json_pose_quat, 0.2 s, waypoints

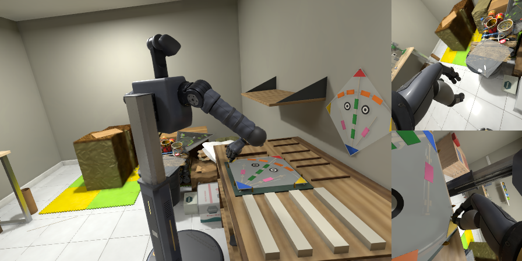R 320 -219 893, -8 42 -91, -98 15 16, 0, tips 14 43 124, 16 55 126, 7 43 71, -10 40 63, -21 39 57. L 400 439 1064, 0 0 -100, 0 -100 0, 33, tips 15 -23 125, 24 -71 126, 6 -71 125, -10 -40 66, -21 -39 59. Base. Camera -640 -823 1427, 71 65 -27, 65 -76 -11
{"right": {"position": [0.320, -0.219, 0.893], "rotation": [0.103, -0.623, 0.751, 0.191], "gripper": 0.000, "thumb": [0.014, 0.043, 0.124], "index": [0.016, 0.055, 0.126], "middle": [0.007, 0.043, 0.071], "ring": [-0.010, 0.040, 0.063], "little": [-0.021, 0.039, 0.057]}, "left": {"position": [0.400, 0.439, 1.064], "rotation": [0.001, -1.000, -0.001, -0.001], "gripper": 0.033, "thumb": [0.015, -0.023, 0.125], "index": [0.024, -0.071, 0.126], "middle": [0.006, -0.071, 0.125], "ring": [-0.010, -0.040, 0.066], "little": [-0.021, -0.039, 0.059]}, "base": [0.000, 0.000, 0.000]}

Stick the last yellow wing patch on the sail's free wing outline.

{"right": {"position": [0.319, -0.219, 0.892], "rotation": [0.102, -0.623, 0.751, 0.190], "thumb": [0.016, 0.043, 0.124], "index": [0.017, 0.051, 0.125], "middle": [0.007, 0.043, 0.072], "little": [-0.021, 0.040, 0.057]}, "left": {"index": [0.024, -0.070, 0.126], "middle": [0.006, -0.070, 0.125]}}
